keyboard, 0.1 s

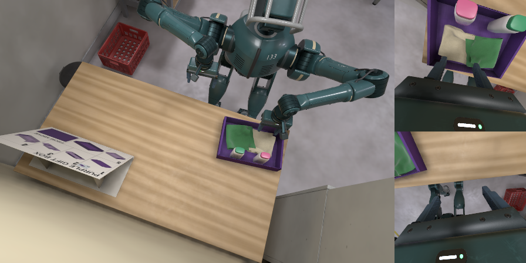R 66 870 549, 0 100 -5, -98 1 22, 99. L 355 919 351, -2 100 -8, -98 0 21, 61. Base. Camera 1883, 5 94 35, 100 -5 0

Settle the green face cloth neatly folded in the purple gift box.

L> d17 r4 w3 z9
